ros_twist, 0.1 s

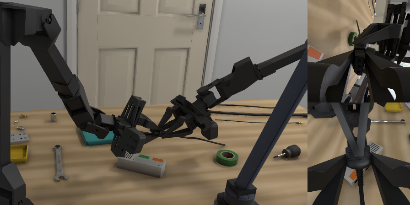R 253 71 104, -7 85 -53, 100 8 -1, 30. L 249 88 109, 9 -94 -33, 3 -33 94, 14. Camera -527 455 535, 85 -38 -37, -38 -92 8

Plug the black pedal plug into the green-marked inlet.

right_twist: {linear: {x: 0.000, y: 0.000, z: 0.000}, angular: {x: 0.00, y: 0.00, z: 0.00}}
right_gripper: {position: 0.025}
left_twist: {linear: {x: 0.003, y: -0.002, z: 0.003}, angular: {x: -0.02, y: 0.01, z: 0.02}}
left_gripper: {position: 0.030}
